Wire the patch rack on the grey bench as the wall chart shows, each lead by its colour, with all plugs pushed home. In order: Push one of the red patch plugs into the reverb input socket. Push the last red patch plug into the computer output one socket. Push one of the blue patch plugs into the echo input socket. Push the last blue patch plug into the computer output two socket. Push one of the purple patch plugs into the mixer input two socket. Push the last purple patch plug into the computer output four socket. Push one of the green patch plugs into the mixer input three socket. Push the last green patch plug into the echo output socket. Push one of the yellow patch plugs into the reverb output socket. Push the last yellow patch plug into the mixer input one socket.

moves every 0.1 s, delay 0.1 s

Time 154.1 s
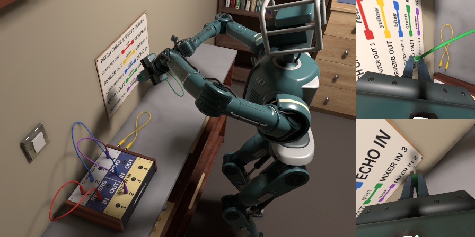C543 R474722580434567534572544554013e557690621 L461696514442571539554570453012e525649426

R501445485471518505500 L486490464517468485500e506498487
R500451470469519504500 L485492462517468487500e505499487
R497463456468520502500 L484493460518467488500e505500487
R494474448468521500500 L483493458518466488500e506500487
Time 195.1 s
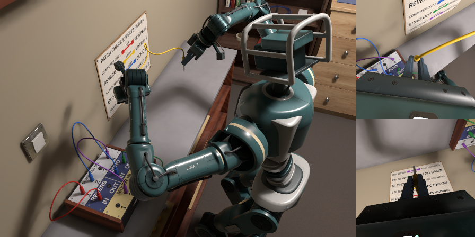C543 R505678517447582520464500407013e580648563 L456686467477582552591500540013e480675371

L500500498501500500500 B495528536
B495531540
L500500500 B494533542
B494533542
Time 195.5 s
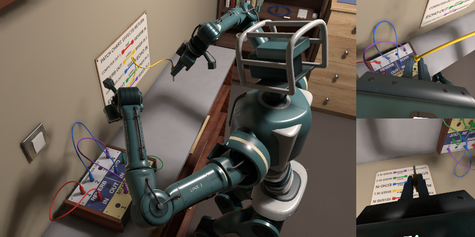C543 R494678498445582515474500403013e564648551 L451686442472582550587499550013e484675350

B495530539
B496526534
B496520526
B497514517
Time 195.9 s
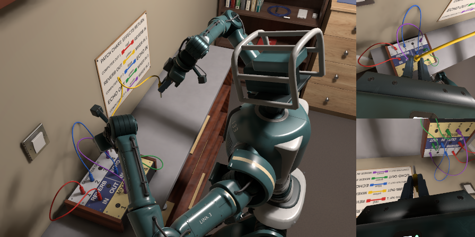C543 R483678474444582509485500401013e547648536 L447686414466581547580499559013e491675327

B499506509
B501504506
B502508510
B502516520
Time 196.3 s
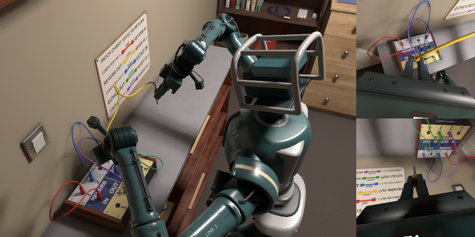C543 R481678467443582506489500401013e542648531 L447686405464582546578499562013e494675320

B502523529
B503529536
B503532540
B503534542
